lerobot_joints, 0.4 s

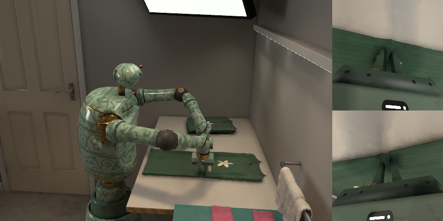R joints 104 26 -113 88 121 -65 -16, 538 -83 838, 0 26 -97, -100 1 0, 19. L joints 109 9 -124 79 125 -94 3, 542 123 839, 1 35 -94, 100 -3 0, 20. Torso joints 260. Base. Camera 522 -1575 1708, -11 94 -33, 99 11 -1
{"right_j1.pos": 104.3, "right_j2.pos": 26.3, "right_j3.pos": -113.3, "right_j4.pos": 88.1, "right_j5.pos": 120.5, "right_j6.pos": -65.0, "right_j7.pos": -15.6, "right_grip.pos": 17, "left_j1.pos": 109.4, "left_j2.pos": 8.7, "left_j3.pos": -123.7, "left_j4.pos": 78.7, "left_j5.pos": 124.8, "left_j6.pos": -94.3, "left_j7.pos": 3.4, "left_grip.pos": 18, "t1.pos": 260.4, "forward.pos": 0.0, "left.pos": 0.0, "turn_left.pos": 0.0}

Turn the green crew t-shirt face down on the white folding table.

{"right_j1.pos": 104.2, "right_j2.pos": 25.9, "right_j3.pos": -113.6, "right_j4.pos": 87.8, "right_j5.pos": 120.2, "right_j6.pos": -65.1, "right_j7.pos": -15.4, "right_grip.pos": 12, "left_j1.pos": 109.1, "left_j2.pos": 8.8, "left_j3.pos": -123.8, "left_j4.pos": 78.8, "left_j5.pos": 124.4, "left_j6.pos": -94.0, "left_j7.pos": 3.4, "left_grip.pos": 12, "t1.pos": 259.9, "forward.pos": 0.1, "left.pos": -0.3, "turn_left.pos": 0.0}
